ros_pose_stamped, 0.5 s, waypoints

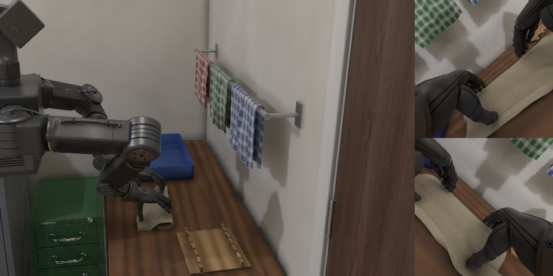R 445 -19 25, 28 10 -96, 96 5 29, 77, tips 13 -7 104, 18 83 106, 3 82 106, -11 83 102, -23 82 89. L 462 120 26, 38 -15 -91, -90 18 -40, 55, tips 13 -6 104, 18 -73 105, 3 -73 105, -11 -74 103, -23 -74 92. Base. Camera 205 -1436 781, 26 91 -33, 96 -27 2
right_pose: {position: {x: 0.4453, y: -0.0190, z: 0.0252}, orientation: {x: 0.675, y: 0.723, z: 0.133, w: 0.070}}
right_gripper: {position: 0.0768}
right_thumb: {thumb_x: 0.0128, thumb_y: -0.0068, thumb_z: 0.1038}
right_index: {index_x: 0.0180, index_y: 0.0827, index_z: 0.1057}
right_middle: {middle_x: 0.0029, middle_y: 0.0823, middle_z: 0.1055}
right_ring: {ring_x: -0.0105, ring_y: 0.0827, ring_z: 0.1023}
right_little: {little_x: -0.0230, little_y: 0.0822, little_z: 0.0888}
left_pose: {position: {x: 0.4617, y: 0.1197, z: 0.0262}, orientation: {x: -0.612, y: 0.763, z: -0.183, w: 0.102}}
left_gripper: {position: 0.0548}
left_thumb: {thumb_x: 0.0133, thumb_y: -0.0060, thumb_z: 0.1042}
left_index: {index_x: 0.0179, index_y: -0.0733, index_z: 0.1053}
left_middle: {middle_x: 0.0031, middle_y: -0.0735, middle_z: 0.1053}
left_ring: {ring_x: -0.0106, ring_y: -0.0740, ring_z: 0.1026}
left_little: {little_x: -0.0231, little_y: -0.0743, little_z: 0.0919}
base: {forward: 0.0000, left: 0.0000, turn_left: 0.000}

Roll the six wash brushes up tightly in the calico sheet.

right_pose: {position: {x: 0.4362, y: -0.0181, z: 0.0250}, orientation: {x: 0.676, y: 0.723, z: 0.128, w: 0.061}}
right_gripper: {position: 0.0801}
right_thumb: {thumb_x: 0.0130, thumb_y: -0.0075, thumb_z: 0.1043}
right_index: {index_x: 0.0180, index_y: 0.0847, index_z: 0.1057}
right_middle: {middle_x: 0.0029, middle_y: 0.0859, middle_z: 0.1055}
right_ring: {ring_x: -0.0105, ring_y: 0.0863, ring_z: 0.1023}
right_little: {little_x: -0.0237, little_y: 0.0856, little_z: 0.0870}
left_pose: {position: {x: 0.4534, y: 0.1205, z: 0.0243}, orientation: {x: -0.618, y: 0.766, z: -0.158, w: 0.074}}
left_gripper: {position: 0.0806}
left_thumb: {thumb_x: 0.0124, thumb_y: 0.0123, thumb_z: 0.1024}
left_index: {index_x: 0.0179, index_y: -0.0811, index_z: 0.1054}
left_middle: {middle_x: 0.0031, middle_y: -0.0810, middle_z: 0.1053}
left_ring: {ring_x: -0.0106, ring_y: -0.0816, ring_z: 0.1026}
left_little: {little_x: -0.0238, little_y: -0.0821, little_z: 0.0890}
